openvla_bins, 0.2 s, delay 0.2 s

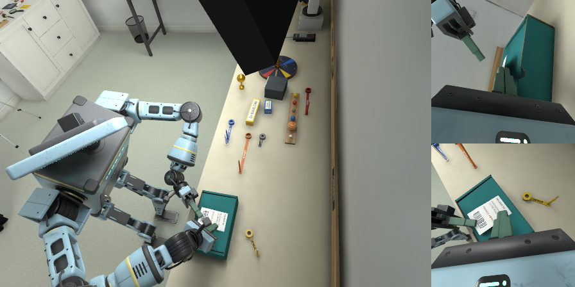R -5 316 929, 51 0 86, 77 45 -46, 0. L -66 299 1025, 58 67 -46, 1 56 83, 0. Base. Camera 1082, -14 -58 -80

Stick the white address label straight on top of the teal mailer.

135 130 153 128 128 128 0 128 129 129 128 128 128 1 128 128 128
